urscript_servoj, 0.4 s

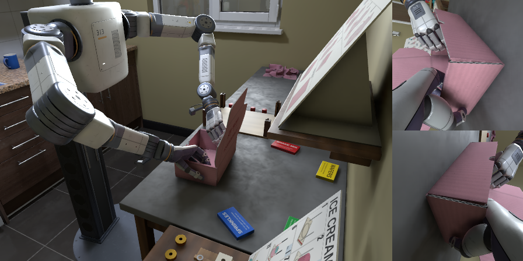R joints 75 46 -130 114 150 41 -132, 495 -138 32, 76 -13 -63, 14 99 -4, 5, tips 14 37 124, 21 58 125, 4 57 125, -13 58 121, -27 58 109. L joints 84 38 -132 104 142 17 -112, 524 84 36, 64 -9 -77, 8 100 -5, 22, tips 16 -34 122, 21 -72 125, 4 -70 125, -12 -68 122, -28 -70 109. Torso joints 753. Base. Camera 713 -860 602, -27 84 -47, 95 30 -2
servoj([1.3150, 0.8004, -2.2641, 1.9915, 2.6146, 0.7131, -2.3102]) # right
rq_move(241) # right
set_thumb([0.014, 0.037, 0.124]) # right
set_index([0.021, 0.058, 0.125]) # right
set_middle([0.004, 0.057, 0.125]) # right
set_ring([-0.013, 0.058, 0.121]) # right
set_little([-0.027, 0.058, 0.109]) # right
servoj([1.4589, 0.6712, -2.3006, 1.8102, 2.4806, 0.2899, -1.9510]) # left
rq_move(196) # left
set_thumb([0.016, -0.034, 0.122]) # left
set_index([0.021, -0.072, 0.125]) # left
set_middle([0.004, -0.070, 0.125]) # left
set_ring([-0.012, -0.068, 0.122]) # left
set_little([-0.028, -0.070, 0.109]) # left
set_torso([0.753])
set_base([0.000, 0.000, 0.0000])

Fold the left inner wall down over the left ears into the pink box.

servoj([1.2972, 0.7961, -2.2606, 1.9769, 2.5932, 0.7172, -2.3022]) # right
rq_move(254) # right
set_thumb([0.018, 0.048, 0.121]) # right
set_index([0.021, 0.055, 0.124]) # right
set_middle([0.004, 0.054, 0.123]) # right
set_ring([-0.012, 0.058, 0.121]) # right
servoj([1.4926, 0.6238, -2.3889, 1.8720, 2.5130, 0.5055, -2.0825]) # left
rq_move(244) # left
set_thumb([0.016, -0.043, 0.120]) # left
set_index([0.020, -0.060, 0.123]) # left
set_middle([0.004, -0.064, 0.124]) # left
set_ring([-0.012, -0.065, 0.122]) # left
set_little([-0.028, -0.067, 0.109]) # left
set_base([0.000, 0.000, 0.0002])
